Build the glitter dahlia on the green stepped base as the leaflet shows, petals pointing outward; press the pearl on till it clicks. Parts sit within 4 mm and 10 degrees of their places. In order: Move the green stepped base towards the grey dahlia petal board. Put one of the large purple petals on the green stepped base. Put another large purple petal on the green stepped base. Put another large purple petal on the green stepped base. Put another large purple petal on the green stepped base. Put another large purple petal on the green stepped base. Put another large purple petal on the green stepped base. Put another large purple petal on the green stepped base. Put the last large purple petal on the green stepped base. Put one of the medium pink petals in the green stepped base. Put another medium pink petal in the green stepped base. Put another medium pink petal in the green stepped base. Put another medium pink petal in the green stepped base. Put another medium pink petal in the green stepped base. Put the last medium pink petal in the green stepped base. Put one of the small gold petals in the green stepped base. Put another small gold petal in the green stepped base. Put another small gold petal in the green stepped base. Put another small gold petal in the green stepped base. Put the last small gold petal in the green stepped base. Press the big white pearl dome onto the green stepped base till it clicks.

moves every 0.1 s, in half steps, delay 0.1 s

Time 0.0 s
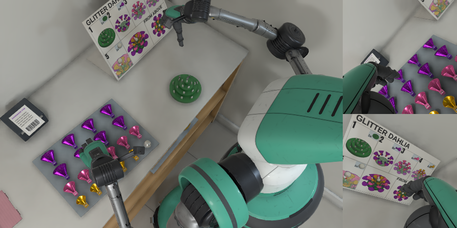C563 R516706436499600500444499583096t515488623i521606624m504606625r487607622l472604602e611688417 L464732323501600500555499417096t515512623i521394624m504394625r487393622l472396602e503740246

hold
Rm500498500
Ri498500500m500481499r500489501l500498501
Ri496500500m500456485r500458494l502476507
Ri495500500m502446462r502437467l506446496
Rm502460457r503451448l507440468
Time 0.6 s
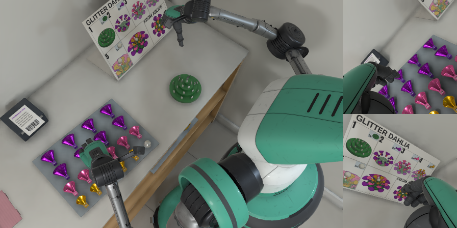C563 R516706436499600500444499583080t515488623i517606624m504560608r488561612l474575609e611688417 L464732323501600500555499417096t515512623i521394624m504394625r487393622l472396602e503740246

Ri498500500m502484470l505463455
Rl501490466
Rm500499494l500500486
Rm500500496r500500495l500501494
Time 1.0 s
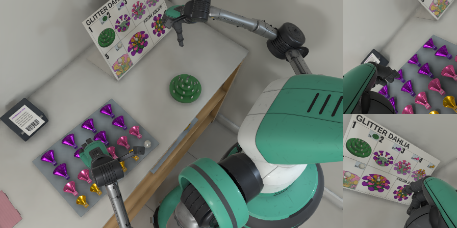C563 R516706436499600500444499583072t515488623i515605624m506544578r490540571l478538563e611688417 L464732323501600500555499417096t515512623i521394624m504394625r487393622l472396602e503740246

Rm500500497 B500504504
B500512513
B500519520
B500517519
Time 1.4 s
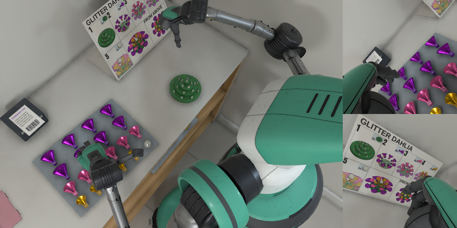C563 R509706432499600500441499581072t515488623i515606624m506544575r490540566l479539560e604688415 L461732317500600499558499419096t515512623i521394624m504394625r487393622l472396602e501740241

hold
hold
hold
R510500508
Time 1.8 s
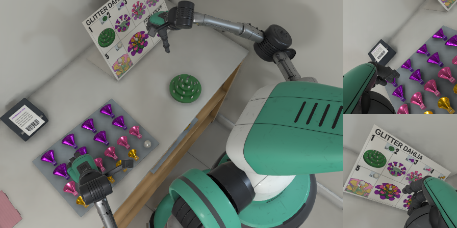C563 R505706429499600500440499580072t515488623i515606624m506544575r490540566l479539560e600688414 L458732313501600500559499420096t515512623i521394624m504394625r487393622l472396602e500740239

hold
hold
hold
hold
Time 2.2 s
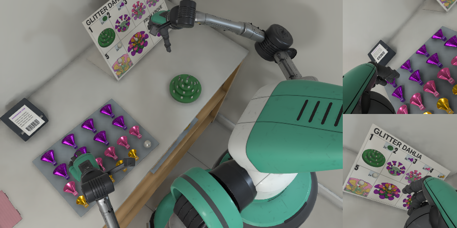C563 R504706428500600500440499580072t515488623i515606624m506544575r490540566l479539560e600688414 L458732313501600500559499420096t515512623i521394624m504394625r487393622l472396602e500740239

hold
hold
hold
R497506499 L497508499
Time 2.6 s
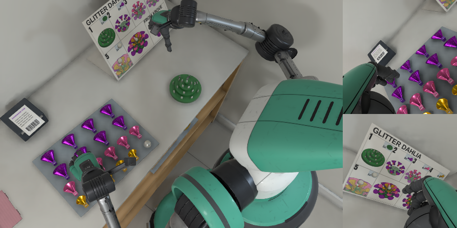C563 R504706429499600500440499580072t515488623i515606624m506544575r490540566l479539560e600688414 L458732313501600500559499420096t515512623i521394624m504394625r487393622l472396602e500740239

R498522501e506502506 L497522499e502522506
R501542502e508514512 L498542501498500497500e499542510
R502558503499500498500e507528515 L499564506495500496500e500552507
R497554502e504532514 L495570508495500496500e501546502
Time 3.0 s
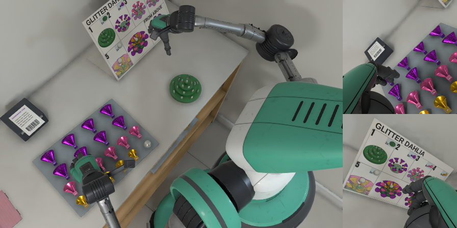C563 R504714429500600500440500580072t515488623i515606624m506544575r490540566l479539560e601691416 L458741314502600498559497420096t515512623i521394624m504394625r487393622l472396602e501746240

R498548501e501536513 L494568506495500496500e499546503
R501540497e500538514 L497560502495500496500e496544505
R501536497e500536514 L498558504495500496500e495542503
R502536499e500534514 L498560504496500498500e497542502
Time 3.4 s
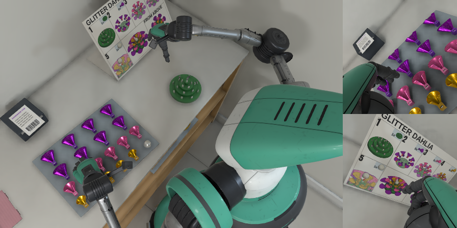C563 R504724429500600500440500580072t515488623i515606624m506544575r490540566l479539560e601699419 L457754315505600494559492420096t515512623i521394624m504394625r487393622l472396602e501756240

R502528499e500532514 L498550504496500498500e492544505
R502510499e499518510 L499528503e490532506
R501496497501500502500e502500503
Re502492499
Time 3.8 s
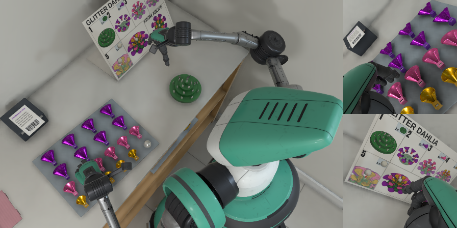C563 R504727429500600500440500580072t515488623i515606624m506544575r490540566l479539560e601702421 L456761315506600493559490420096t515512623i521394624m504394625r487393622l472396602e499762241

hold
hold
hold
R499502503 E508501
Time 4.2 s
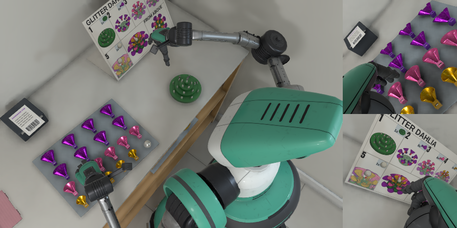C563 R504727428499600500440499580072t515488623i515606624m506544575r490540566l479539560e602702421 L457761315506600493559490420096t515512623i521394624m504394625r487393622l472396602e500762241

E522503
E532504
E528503
hold
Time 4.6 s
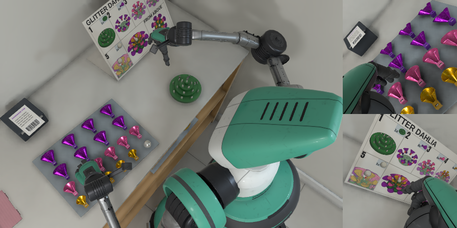C563 R504727428499600500440499580072t515488623i515606624m506544575r490540566l479539560e602702421 L457761315506600493559490420096t515512623i521394624m504394625r487393622l472396602e500762241

hold
hold
hold
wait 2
R502500499t500502501i500498501 L495466509e456470492
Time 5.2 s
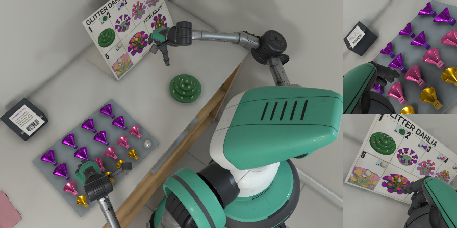C563 R504727428499600500440499580072t515488623i515606624m506544575r490540566l479539560e602702421 L457761315506600493559490420096t515512623i521394624m504394625r487393622l472396602e500762241

R505500497500502500500t500507502i500493502 L490428520e414430486
R521500497500508500500t500512501i500488501 L483394539e379394498
R539498495500512500500t500507502i500495501m500500499l500500499 L477376555e374372518
R571512491499522498500t500518503i500485502m500500497r500501498l500500498 L479378554
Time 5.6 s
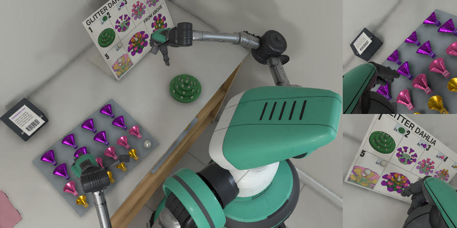C563 R507727428499600501443499582058t515496625i515595626m506544575r490540566l479539560e605702422 L454745321506600492559490420096t515512623i521394624m504394625r487393622l472396602e478742241

R603530484499532498500t500499499i500500499m500499500r500501500l501500500 L485394538
R619558481499538498500t500495498i500501499m500500501 L494430520
R617582480499536498500t500492497r500500501l500500501 L499468507
R587596483499526498500t500500499
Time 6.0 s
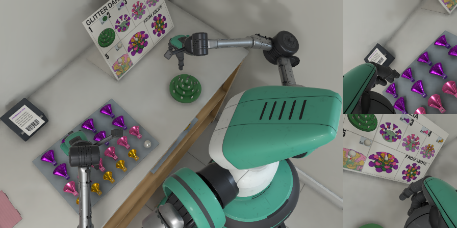C563 R528735425499600501462499592055t515498625i515593626m506543574r490541566l479539559e621707423 L451727328506599492559490420096t515512623i521394624m504394625r487393622l472396602e468725244

R550600489499516498500t500515501i500485500m500500498r500500498l500500499
R522588496t500502500i500500499m501500500r500499500l501500500
R508566498t500510500i500492500m500500499r500500499l500500499
R502538499t500494499i500508499m500500501r500500501l500500501
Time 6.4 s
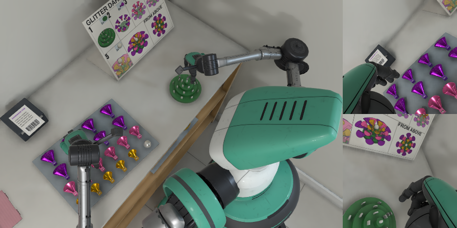C563 R537754423500600500472500596046t515505625i515588626m507544574r490540566l479539559e628714422 L451727328506600493559490420096t515512623i521394624m504394625r487393622l472396602e468726244

hold
R500502500
R500500500i500502500
hold
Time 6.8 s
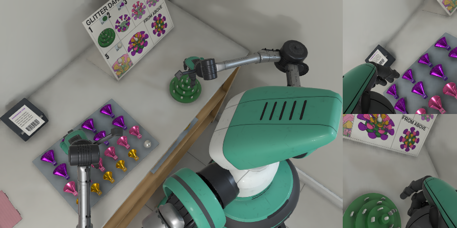C563 R537757423500600500471500596053t515501624i515593625m506544574r490540566l479539560e628715422 L451727328506600493559490420096t515512623i521394624m504394625r487393622l472396602e468726244

R500504500500502500500
R498508501
R497516499
R497524499
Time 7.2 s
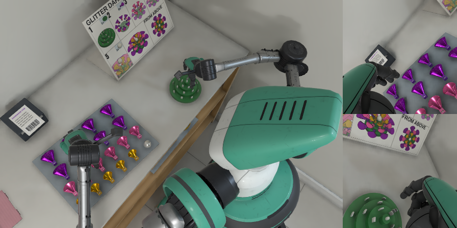C563 R537759423500600500472500596053t515500624i515593625m506544574r490540566l479539560e627715422 L451727328506600493559490420096t515512623i521394624m504394625r487393622l472396602e468726244

R498534501
R498542501
R500544500
R502542499
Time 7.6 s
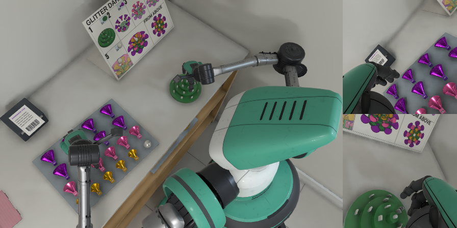C563 R537767423500600500472500596053t515500624i515593625m506544574r490540566l479539560e627718422 L451727328506600493559490420096t515512623i521394624m504394625r487393622l472396602e468726244

R502534499
R500524500
R499512498
hold
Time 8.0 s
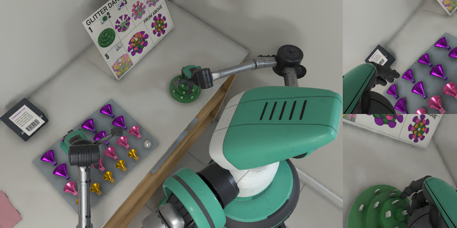C563 R537772423500600500472500596053t515500624i515593625m506544574r490540566l479539560e627720421 L451727328506600493559490420096t515512623i521394624m504394625r487393622l472396602e468726244

R500500500
hold
Rt500501500i500499500
Rt500507500i500493500
Rt500512500i500488500
Rt500513500i500487500
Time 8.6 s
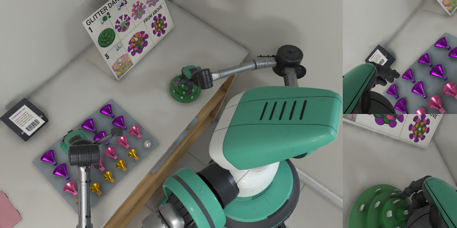C563 R537772423500600500472500596043t515507624i515586625m506544574r490540566l479539560e627720421 L451727328506600493559490420096t515512623i521394624m504394625r487393622l472396602e468726244

Rt500512500i500488500
Rt500507500i500491500r500500499l500500499
Rt501522497i502476497m500500497r500500497l500500498
Rt503537491i504462490l501500497
Rt503540489i505459488m500500497r500500497
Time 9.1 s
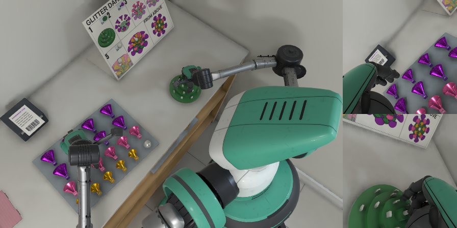C563 R537772423500600500472500596036t515512624i514582625m506544572r490540564l479539558e627720421 L451727328506600493559490420096t515512623i521394624m504394625r487393622l472396602e468726244

R502494499t504542488i506457487m500500497r500500497l501501497
R502484499m500500497
R499466498m500500497r500500497l500500498
R497446499500500500500m500500497r500500497l500500498
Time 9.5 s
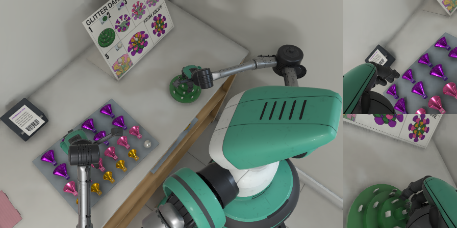C563 R537770423500600500472500596035t515513625i518582626m506544568r491540561l479540555e627720421 L451727328506600492559490420096t515512623i521394624m504394625r487393622l472396602e468726244

R497436499
R498426501i502457486m500500497r499501497l500501498
R496432495500496500500
R488440488500486500500t505541488m500500497l500501498
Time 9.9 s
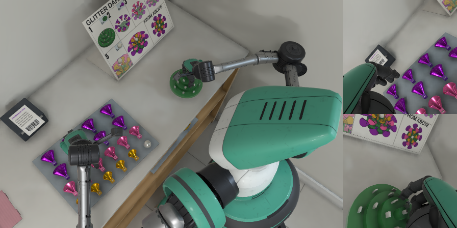C563 R536757423500600500471500596035t514513625i519582626m506544565r490541557l479541552e626715422 L451727328506600493559490420096t515512623i521394624m504394625r487393622l472396602e468726244

R478460477498474501500
R467474467498462501500t506541488m500501499r500502499l500501499
R458486458500452500500
R452492454500446500500
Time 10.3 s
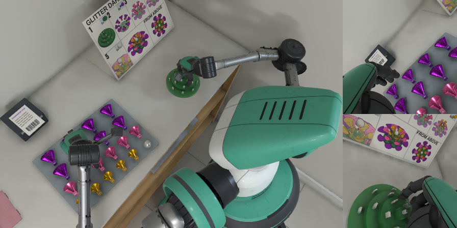C563 R530752417501600500448501586036t515513625i519582626m506545563r490542556l478542551e624713422 L451727328506600493559490420096t515512623i521394624m504394625r487393622l472396602e468726244

R451494453498442501500
R451496453499442503500
R454496453499446503500t506541487
R454500455499448503500
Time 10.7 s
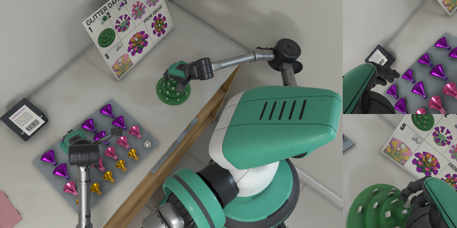C563 R520753407501600500419501558036t515513625i519582626m506545563r490543556l478542551e620714423 L451727328506600493559490420096t515512623i521394624m504394625r487393622l472396602e468726244

R463514464499456503500
R475532474498468501500
R488548484498482501500
R494554492
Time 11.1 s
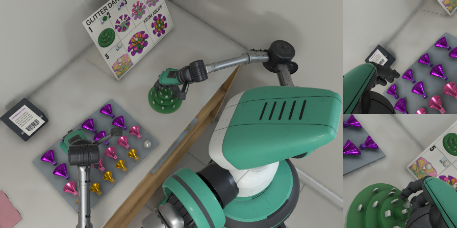C563 R514759401501600499407501537036t517513624i519583626m506545563r490543556l478542551e617718422 L451727328506600493559490420096t515512623i521394624m504394625r487393622l472396602e468726244

R501550497t505541488
R502536499
R502526499
R501520497e499502498
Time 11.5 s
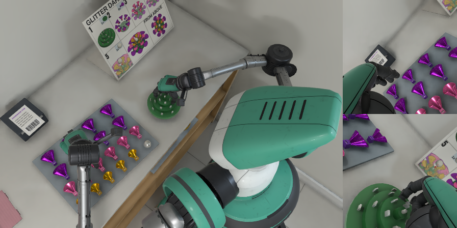C563 R514769401500600499407501537036t518513625i518582626m506545563r490543556l478542551e617722422 L451727328506600493559490420096t515512623i521394624m504394625r487393622l472396602e468726244

R501514497
R502508499
R502508499
R500504500
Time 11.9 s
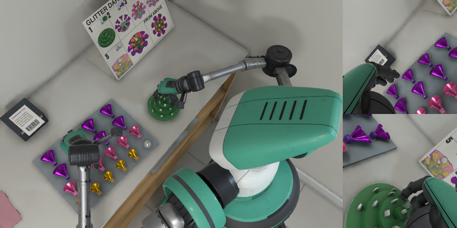C563 R514772401500600499407500537036t518512625i518582626m506545563r490543556l478542551e618722422 L451727328506600493559490420096t515512623i521394624m504394625r487393622l472396602e468726243

R500502500
Rt504541488i501458487
hold
Rt505540489i505460489
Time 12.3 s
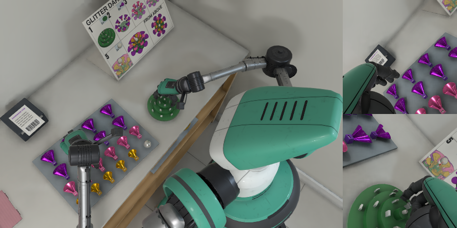C563 R513772401500600499407500536036t518512624i513582625m506545563r490543556l478542551e618722422 L451727328506600493559490420096t515512623i521394624m504394625r487393622l472396602e468726243

Rt504537491i506464491
R502506499t501518498i502482498
R501506497t499500500i498500500
Rt499499500i498501500
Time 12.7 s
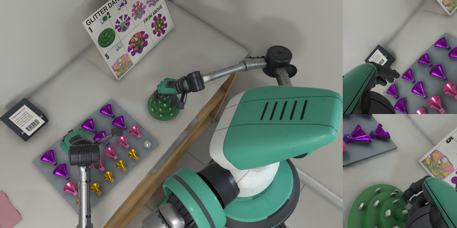C563 R513772401500600499407500536038t518511625i513583625m506545563r490543556l478542551e618723422 L451727328506600493559490420096t515512623i521394624m504394625r487393622l472396602e468726244

Rt500499500i499501500
Rt500499500i499502500
Rt501498500i500503500
Rt499491499i501509500m500499504r500499504l500499501
R500504500501500497500t498490500i502515500m500500506l501498505
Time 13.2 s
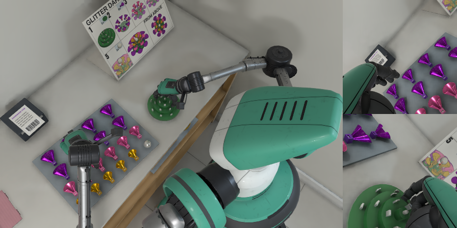C563 R514772401499600499407500537044t518506624i513586625m506544564r490542557l478541551e618723422 L451727328506600493559490420096t515512623i521394624m504394625r487393622l472396602e468726244

R500504500t498494500i503515499m500500506r500497504l500499504
Rm500500506r500499505l501498504
R502492499t499502500i501498500m500499506r500499506l501499505
R502480499t499506501i500492502m500499504
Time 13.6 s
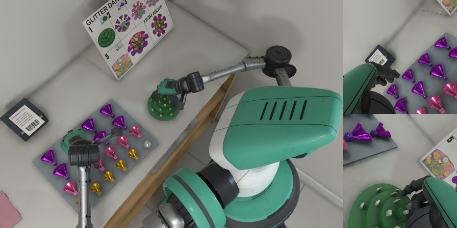C563 R514773401501600500407501536056t516500624i516600625m506544573r490540564l479539557e617722422 L451727328506600493559490420096t515512623i521394624m504394625r487393622l472396602e468726244

R500458500t500517500i500481502m500500499r500501500l500501500
R500438500t501526499i501473501m500500497r500500497l500500497
R503418501t500494499i500503499m500500501r500500501l500500501
R511404504500502500500t499485500i499511499r500500502l500500502
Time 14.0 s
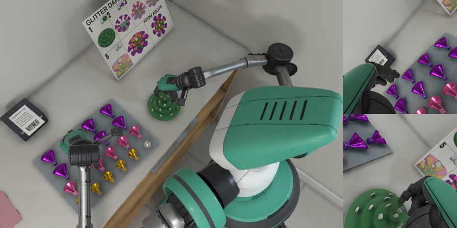C563 R514761401500600500407500537028t516518625i516578627m506543572r490540564l479539557e617718422 L451727328506600493559490420096t515512623i521394624m504394625r487393622l472396602e468726244

R532396511500508500500i499514499r500500502
R559392523500514500500
R592396536500520500500
R617406546499524498500
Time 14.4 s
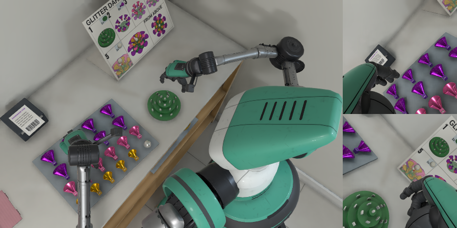C563 R525739406500600500411500545051t515501625i515592626m506543574r490540566l478539559e627709422 L451727328506600493559490420096t515512623i521394624m504394625r487393622l472396602e468726244

R631422551499526498500
R635440551499528498500
R635464551499528498500
R636484553499528498500
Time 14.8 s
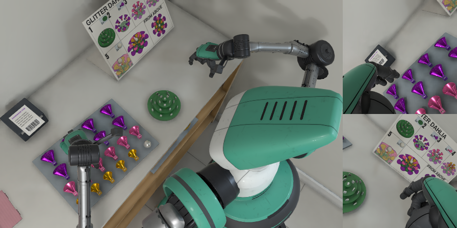C563 R552727416499600500421500561052t515501625i515592626m506543574r490540566l478539559e653705413 L451727328506600493559490420096t515512623i521394624m504394625r487393622l472396602e468726244

R636494553499528498500
R635498551499528498500
R623500545501526497500
R606500541501522497500e562504417
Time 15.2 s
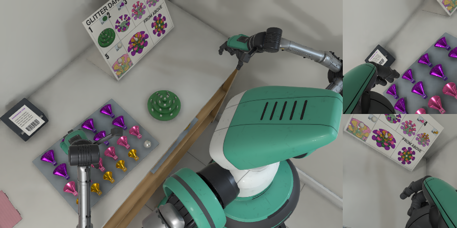C563 R579726426500600500434500575052t515501625i515592626m506543574r490540566l478539559e675705393 L451727328506600493559490420096t515512623i521394624m504394625r487393622l472396602e468726244

R574500529499516498500e538510444
R541500516499510498500e518506472
R517502507
hold
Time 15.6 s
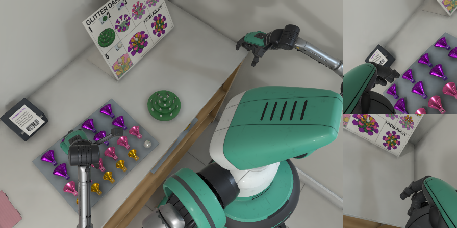C563 R590726430500600500440500580052t515501625i515592626m506543574r490540566l478539559e681706385 L451727328506600493559490420096t515512623i521394624m504394625r487393622l472396602e468725243

hold
R500498500
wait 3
Lm500502500
Li498500500m500519499r500511501l500502501
Li496500500m500544485r500542494l502524507
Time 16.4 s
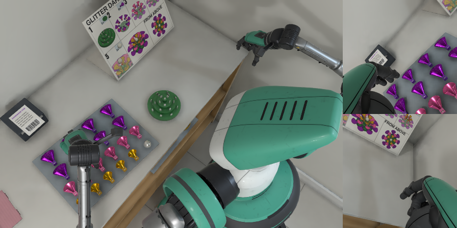C563 R590726430501600500440500580052t515501625i515592626m506543574r490540566l478539559e680706385 L451727328506600493559490420096t515512623i521394624m504396625r487394622l472396602e468726243

Li495500500m502554462r502563467l506554496
Lm502540457r503550448l507560468
Li498500500m502516470l505537455
Ll501510466
